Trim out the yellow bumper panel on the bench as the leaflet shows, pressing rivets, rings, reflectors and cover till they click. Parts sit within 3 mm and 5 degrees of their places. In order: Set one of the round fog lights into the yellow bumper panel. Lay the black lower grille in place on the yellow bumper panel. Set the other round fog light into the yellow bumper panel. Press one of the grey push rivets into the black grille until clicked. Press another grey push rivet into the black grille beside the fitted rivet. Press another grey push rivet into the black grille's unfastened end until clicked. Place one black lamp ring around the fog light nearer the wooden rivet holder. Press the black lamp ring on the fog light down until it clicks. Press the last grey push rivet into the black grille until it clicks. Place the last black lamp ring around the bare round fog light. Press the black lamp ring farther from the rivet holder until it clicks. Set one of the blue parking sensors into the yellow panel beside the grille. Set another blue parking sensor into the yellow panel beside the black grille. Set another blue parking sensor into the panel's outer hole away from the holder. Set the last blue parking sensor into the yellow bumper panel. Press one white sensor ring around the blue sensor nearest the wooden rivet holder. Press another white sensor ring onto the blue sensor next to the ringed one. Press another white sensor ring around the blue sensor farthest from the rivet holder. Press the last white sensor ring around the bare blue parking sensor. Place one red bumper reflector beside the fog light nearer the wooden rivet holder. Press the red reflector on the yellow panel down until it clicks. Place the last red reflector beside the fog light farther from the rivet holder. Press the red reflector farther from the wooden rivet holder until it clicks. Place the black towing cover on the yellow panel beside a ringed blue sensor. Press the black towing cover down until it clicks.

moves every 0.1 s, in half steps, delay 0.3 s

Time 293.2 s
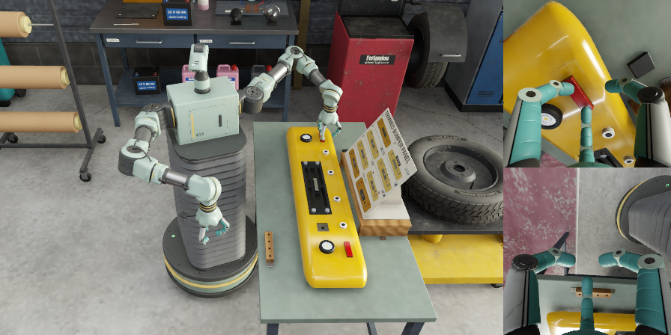C540 R466808524500600500541500591038t500473633i523514633m477514632e401738547 L597819698500600500600500501051t500538641i526483643m474482643e554741750

L626516461501474499500i496507495m508506495
L624548462500474500500t500501500i495507495m509507495e593542420
L601570470500480500500t500501501
L571578479499486499500
L541572488500492497500
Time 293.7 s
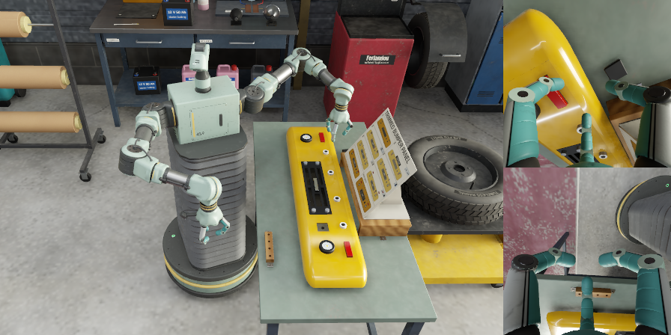C540 R466808524500600500541500591038t500473633i523514633m477514632e400738547 L611815694500600500599500512070t500539641i537477644m461476644e563741743

L520560494
L507538498
hold
L499506501
hold
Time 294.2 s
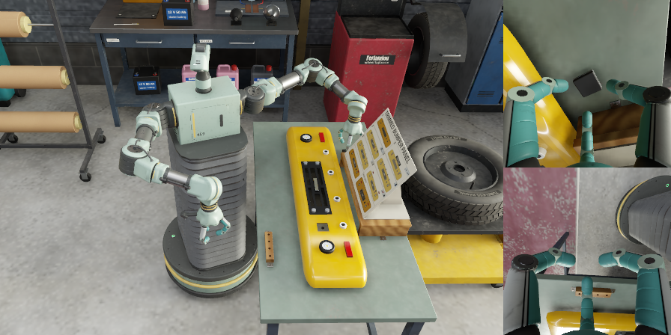C540 R466808524500600500541500591038t500473633i523514633m477514632e400738547 L626829689499600500598501521064t500540642i534480642m465480642e574748733

hold
hold
hold
hold
hold
L499520501500502500500
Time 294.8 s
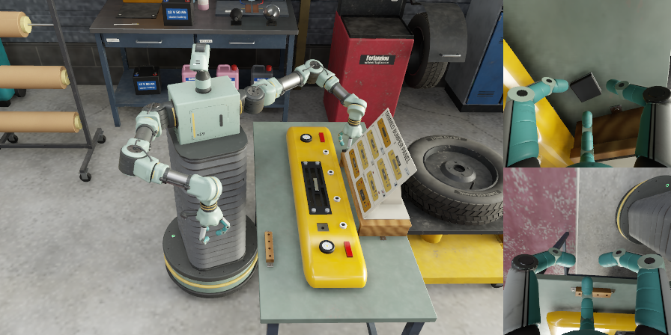C540 R466808524500600500541500591038t500473633i523514633m477514632e400738547 L626832689500600500598500521064t500540642i534480642m465480642e575749732

L500542500500504500500
L500550500
L499542499
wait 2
L496506502
Le504508496
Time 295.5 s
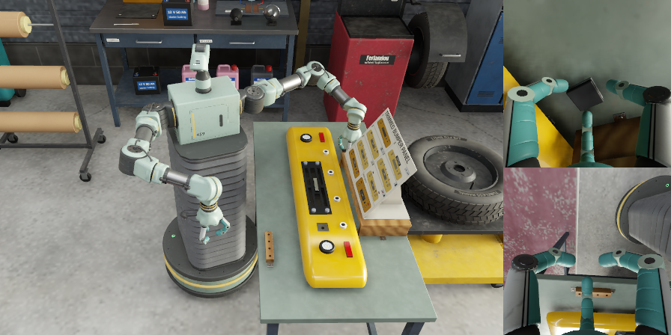C540 R466808524500600500541500591038t500473633i523514633m477514632e400738547 L626839689500600500598500520064t500540642i534480642m465480642e576751730

Lt500499500
hold
hold
Lt500497498i496502495m504502495
Lt500494494i495503494m505502494
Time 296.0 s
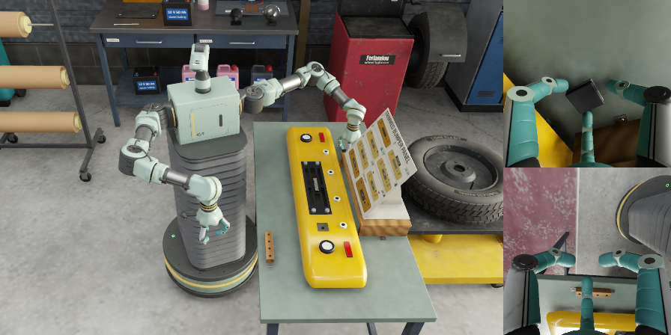C540 R466808524500600500541500591038t500473633i523514633m477514632e400738547 L626839689501600500598499520063t500540641i534480641m466480641e576751730

Lm504502494
Li496502495m504502495
Lt500499498i496502497m504503497
Lt500499499i500499500m500501500
Lt500498498i501499501m500500501
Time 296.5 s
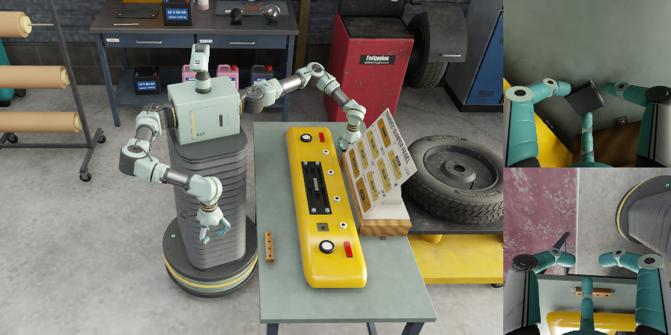C540 R467808524500600500541500591038t500473633i523514633m477514632e400738547 L627840689500600500598500520053t500535637i530483636m470483636e576752730

Lt500497498m500499501
L499496501t500497498
Lt500497499
Lt500497500
Lt500498500
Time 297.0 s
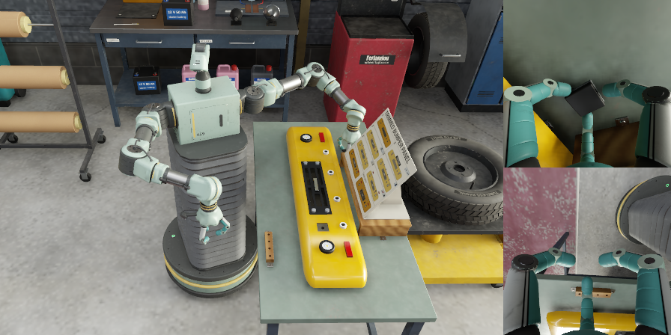C540 R466808524500600500541500591038t500473633i523514633m477514632e400738547 L626840689500600500598500520051t500532634i530483635m471484635e576752730

hold
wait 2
Lt500502501i496502499m504502499
Lt500496498i488507495m512506495
Lt500491495i481511490m518510490
Lt500489494i480510489m519510489
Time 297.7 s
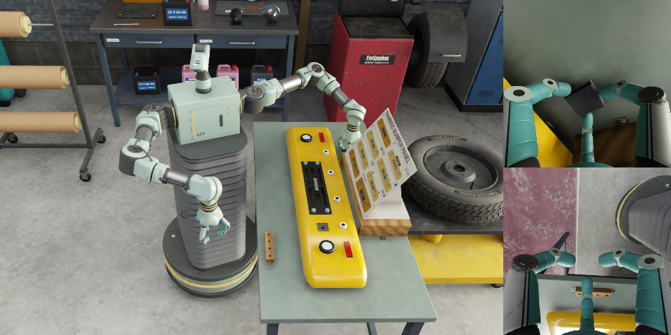C540 R466808524500600500541500591038t500473633i523514633m477514632e400738547 L626840689500600500598500520049t500529633i530483635m471483635e576752730

Lt500491496
hold
Lt500495499m520506490
Li480506490
hold
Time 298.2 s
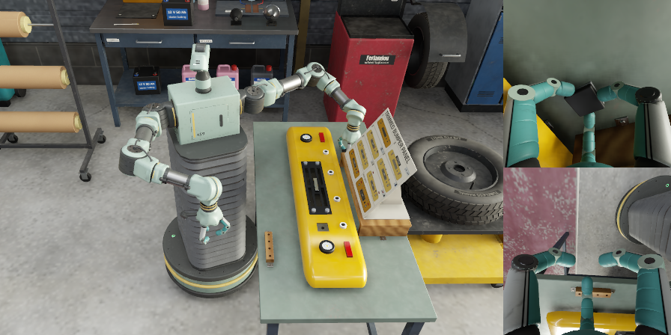C540 R466808524500600500541500591038t500473633i523514633m477514632e400738547 L626840689500600500598500520040t500523630i528488634m472489633e576752730

Li480505490m520504490
Lm521504490
Li479505489
Li479504489m521504490
L499492501
L499484501m521503490
L499466501t500497499
L496444502i478504489m522503489
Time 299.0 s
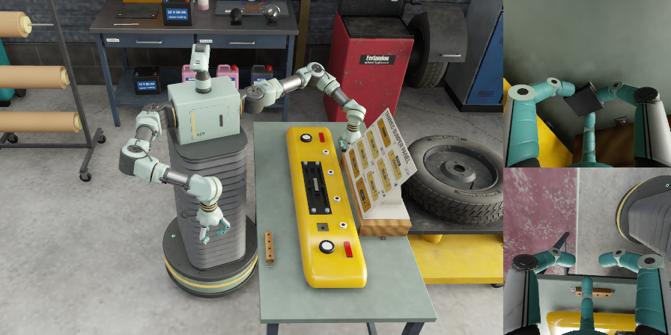C540 R466808524500600500541500591038t500473633i523514633m477514632e400738547 L626840689500600500598500520040t500523631i528488634m472488633e576752730

L492416503e484476518
L480394501e478470524
L442394490500502500500e468470535
L401408472t500498499m523503489
L373430440500504500500
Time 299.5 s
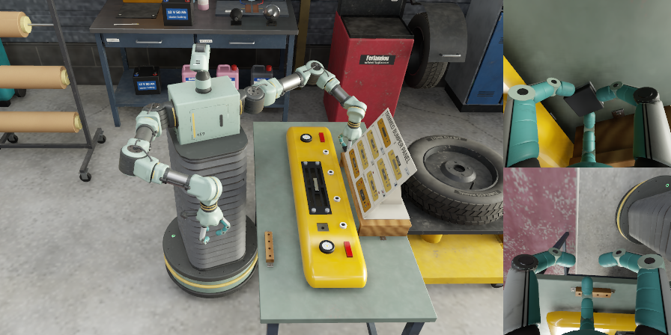C540 R466808524500600500541500591038t500473633i523514633m477514632e400738547 L626834689500600500598500520040t500523631i528488634m472488633e575750732

L366446409500504500500
L375458382500506500500i478503489e522500476
L385468365e546512450
L395474354500506503500t500499500e567526421
L403478348500506503500m523502489
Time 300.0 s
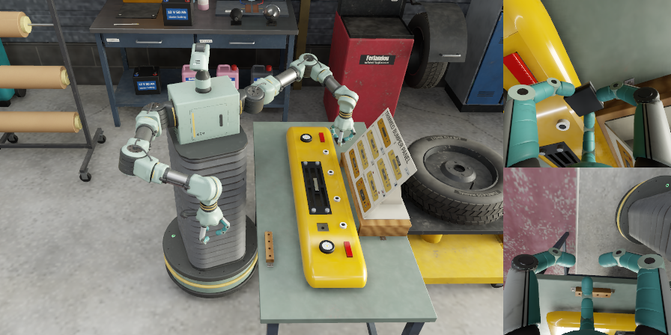C540 R466808524500600500541500591038t500473633i523514633m477514632e400738547 L610818682501600500598499518040t500523631i528488634m472488633e569744738

L410482344499506501500
L415484341499506501500
L421488338500506500500i477502489
L425488333500506500500
L430490330500506500500t500499500
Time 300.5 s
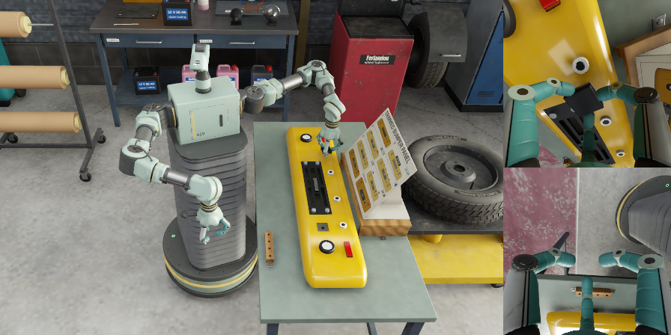C540 R466808524500600500541500591038t500473633i523514633m477514632e400738547 L591813655500600500599500515040t500523631i528488634m473488634e580747724

L435492329499506501500m523502489
L440494328497506500500
L444496327497506500500
L450496327499506499500t500500499e492524305
L456498324500506500500e478512308
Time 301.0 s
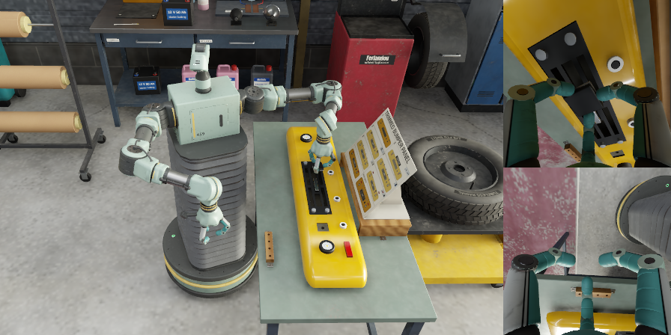C540 R466808524500600500541500591038t500473633i523514633m477514632e400738547 L578811623500600501599500511040t500523632i528488634m473488634e594756691

L464500323500506500500t500501500i477501488m523501489
L474504321499506499500
L487506322499506499500
L501510324499506499500t500494496i481507490m518508490
L520512342499506499500
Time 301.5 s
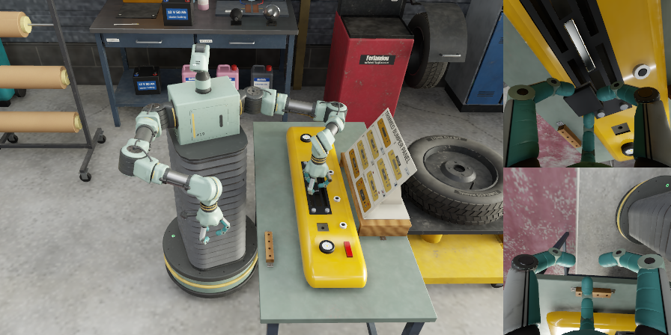C540 R466808524500600500541500591038t500473633i523514633m477514632e400738547 L569811590499600501600501507041t500524631i528488634m473487634e593761655

L537516365t500495497
L547516402m519506490
L548514436
L538508467
Lt500496498
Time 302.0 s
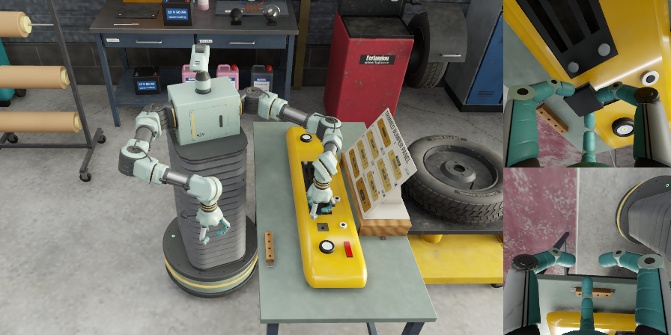C540 R466808524500600500541500591038t500473633i523514633m477514632e400738547 L570814557499600501600501503039t500523630i528488634m472489633e582760627

hold
Lm520505490
L499498501499500499500
hold
hold
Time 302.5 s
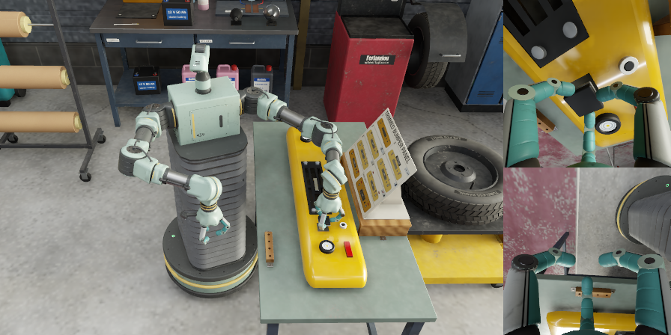C540 R466808524500600500541500591038t500473633i523514633m477514632e400738547 L577816549500600500600500503039t500523630i528488633m472489633e577760620

Lm520504490
hold
L497496503
hold
Li480505490
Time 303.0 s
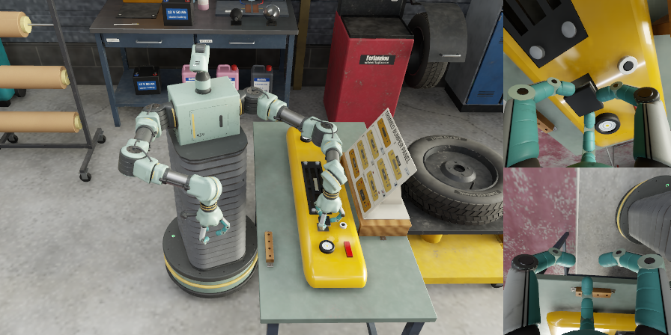C540 R466808524500600500541500591038t500473633i523514633m477514632e400738547 L577816549500600500600500503039t500523630i528489633m473488633e577760620

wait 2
L496514502
L494530503499498501500
L493540502
L494538503
L496528502t500496499
L497522503
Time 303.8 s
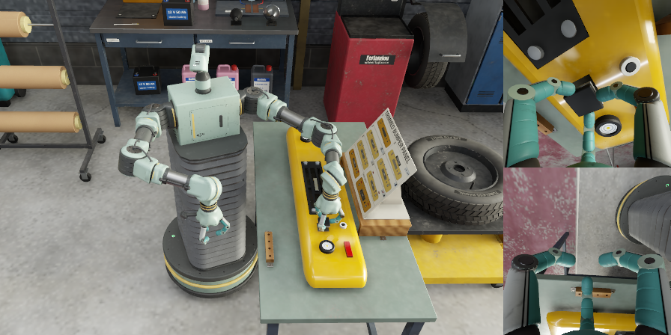C540 R466808524500600500541500591038t500473633i523514633m477514632e400738547 L577818549500600500600500503040t500523630i528489633m473488633e577761620

hold
Lt500496498i480504490
hold
hold
Lt500498499i489503496m510503496
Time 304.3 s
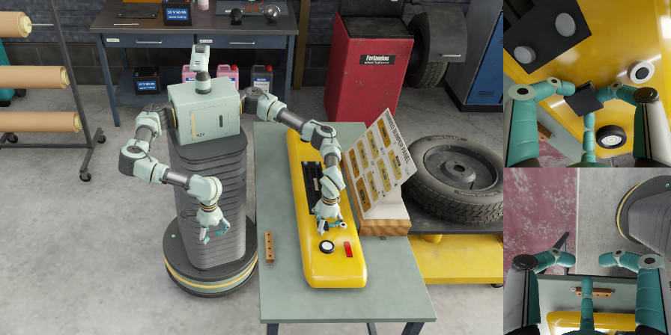C540 R466808524500600500541500591038t500473633i523514633m477514632e400738547 L576824549500600499600501504040t500523631i528489633m473488633e577765620

L499498501t500500501i499500500m501500500
Lt500502500i501499500m499499500
Lt500503500i503498500m497498500
Lt500504500i504498502m496498501
L497496503t500506503i506495506m494495505
L497490503t500507504i505494507m495494506
L497484503t500506504i505493507m496493506
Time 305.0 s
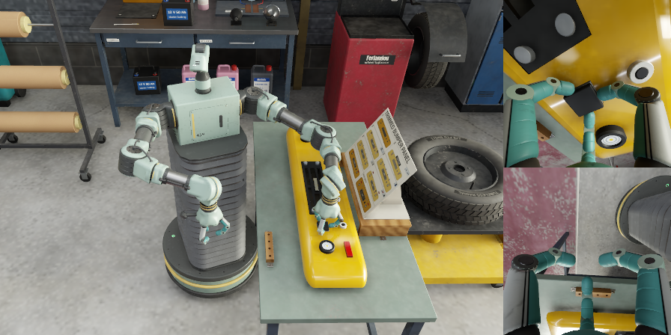C540 R466808524500600500541500591038t500473633i523514633m477514632e400738547 L576824549499600499600501504043t500525631i529488633m471488633e577765620

L497476503t500505503i504492505m498494504
L497468503i503493503
L496468502m502500499
L497476503t500501501i497501498m503503498
Li497503496m503503497
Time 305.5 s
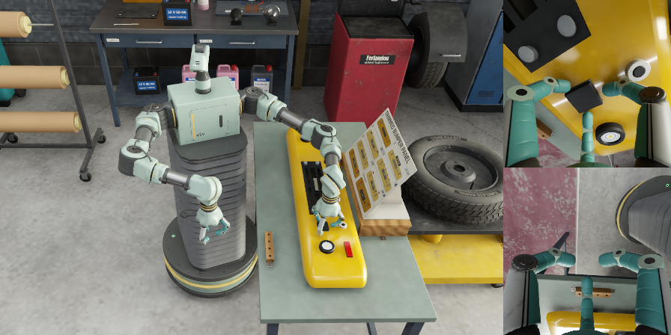C540 R466808524500600500541500591038t500473633i523514633m477514632e400738547 L576822549499600500600501504058t500533636i533482640m466480640e577764620

hold
Lt500501500i499502498
hold
Lt500499498i496503495m503502495
Lt500489495i489506495m510506495
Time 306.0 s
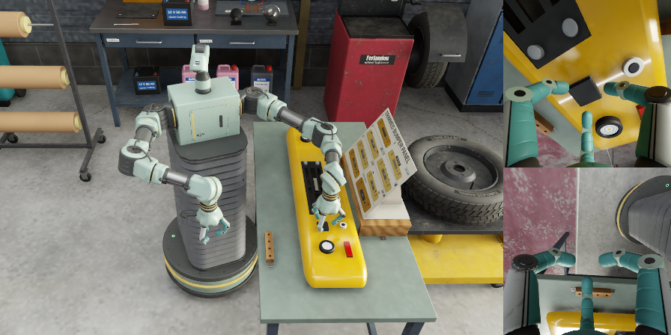C540 R466808524500600500541500591038t500473633i523514633m477514632e400738547 L576818549500600499600500504056t500535637i532481637m469482637e577762620

Li489506496m510506496
Lt500491497i491506499m509506499
Lt500496499i495503500m505503500
Lt500498500i496503500m504503500
Lt500497500i496502500m504502500
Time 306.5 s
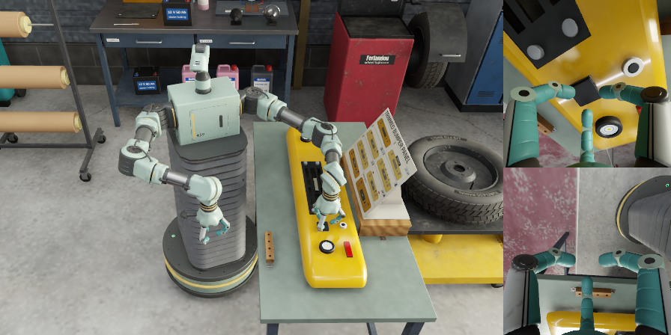C540 R466808524500600500541500591038t500473633i523514633m477514632e400738547 L576818549500600499600500504036t500526633i522487633m478487633e577761620

Lt500498500i499500500m501500500
Lt500492497i492504495m508504495
Lt500497500i498501500m502501500
Lt500496498i494504496m506504496
Lt500491495i486508491m514508491
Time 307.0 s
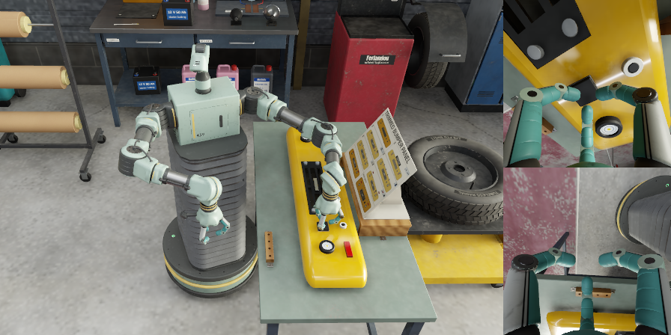C540 R466808524500600500541500591038t500473633i523514633m477514632e400738547 L576818549500600499600500504025t500522633i517490633m483490633e577761620

L497498503t500499499i498501499m502501499
L493506502t500502503i505497504m495497504
L490518502
L490530502
L492538503
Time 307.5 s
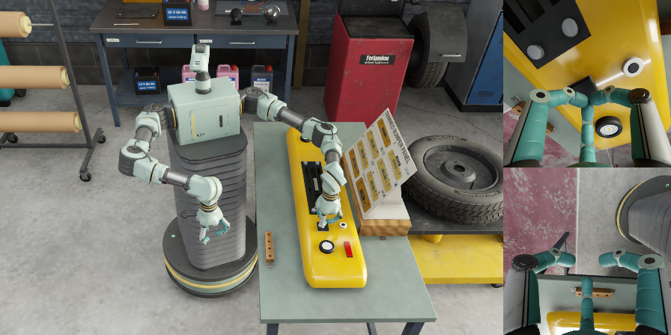C540 R466808524500600500541500591038t500473633i523514633m477514632e400738547 L576818549500600499600500504005t500514629i508496628m492496627e577761620

L494542503
L497544503
L497544503503500500500t500500501
Li501499502m499499502
Lt500499501i498500501m502501500
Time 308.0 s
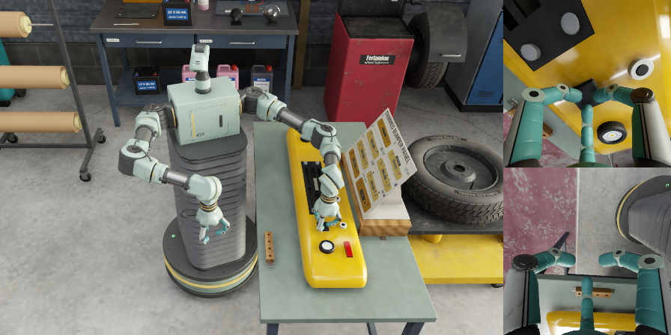C540 R466808524500600500541500591038t500473633i523514633m477514632e400738547 L575822549500600498600500504019t500518631i515492631m485492632e577764620

Lt500495499i493503498m507504497
Lt500491497i487507494m512507493
Lt500488495i484508490m516509489
L497530506t500492498i489506494m511506493
L497512506t500501504i499500502m501500501
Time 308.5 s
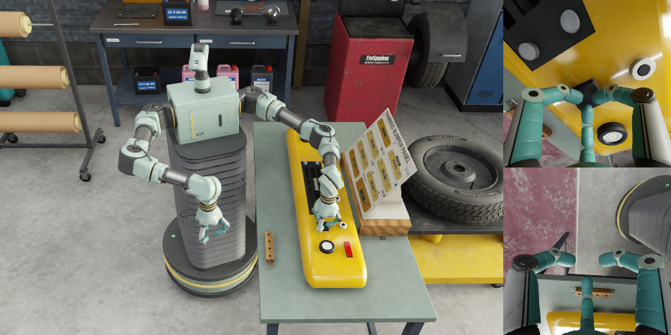C540 R466808524500600500541500591038t500473633i523514633m477514632e401738547 L575823548500600499600500504013t500516628i513493628m488493628e576765620

L497494506t500515512i513492512m487492511
L497476506t500526514i525485515m476486514
L497456506t500528513m474484513
L493432507t500527509i524486510m475485510
L483408506t500517503i518489505m481489505
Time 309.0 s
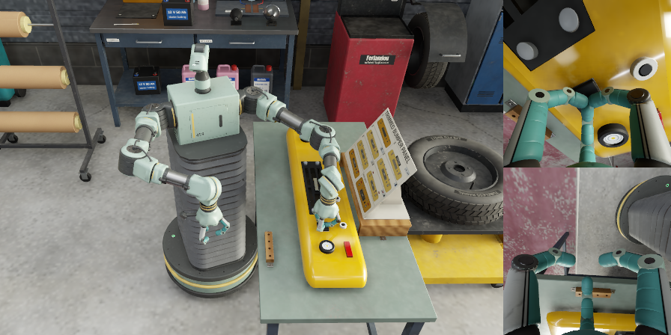C540 R466808524500600500541500591038t500473633i523514633m477514632e400738547 L575823548500600500600500504006t500513628i509495628m491495628e576765619

L456380503t500503500i507496501m494497501
L427370503t500496499i500500499m501501499
L392378502t500494500i496502499m505503499
L368396501
L351422502i498501500
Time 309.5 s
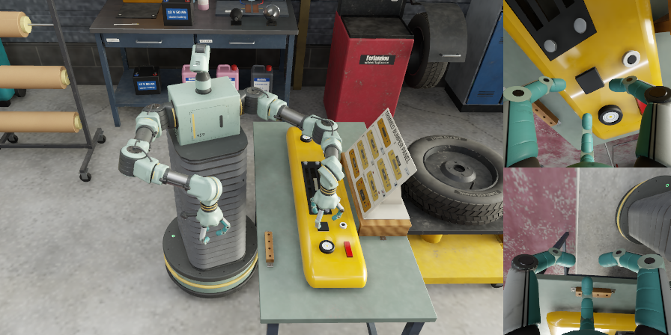C540 R466808524500600500541500591038t500473633i523514633m477514632e400738547 L572809549500600500600500504070t500542639i537479641m462478640e577757620

L344444501e454480450
L351464502e451498447
L368478501e453502451
L395494502e460508461
L422504502e466512466
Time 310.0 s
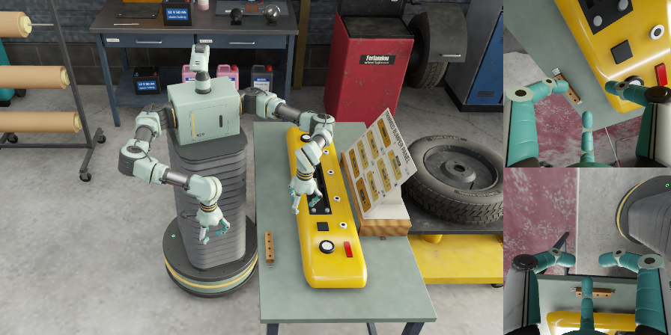C540 R466808524500600500541500591038t500473633i523514633m477514632e400738547 L547792548500600500600500504060t500538639i533481640m467481640e572747615

L452506502
hold
L490500502
hold
hold
